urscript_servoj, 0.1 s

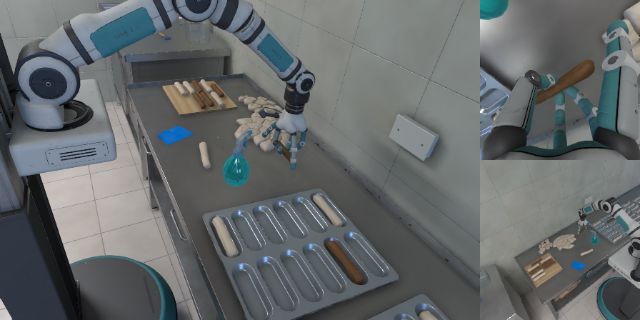R joints 2 57 73 0 50 0, 715 -16 843, -1 0 -100, 100 -3 -1, 21, tips 0 -19 147, 100 -33 140, 11 14 147, -10 15 147, -99 -32 139. Torso joints 700. Base. Camera 121 -796 1467, 39 72 -58, 90 -42 8
servoj([0.0275, 0.9988, 1.2655, 0.0053, 0.8802, -0.0016])
rq_move(222)
set_thumb([0.000, -0.019, 0.147])
set_index([0.100, -0.033, 0.140])
set_middle([0.011, 0.014, 0.147])
set_ring([-0.010, 0.015, 0.147])
set_little([-0.099, -0.032, 0.139])
set_torso([0.700])
set_base([0.000, 0.000, 0.0000])

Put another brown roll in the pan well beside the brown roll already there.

servoj([0.1273, 1.0027, 1.2577, -0.0009, 0.8832, -0.0968])
rq_move(245)
set_thumb([0.000, -0.013, 0.145])
set_index([0.101, -0.033, 0.139])
set_middle([0.010, 0.011, 0.145])
set_ring([-0.009, 0.010, 0.145])
set_little([-0.100, -0.032, 0.140])
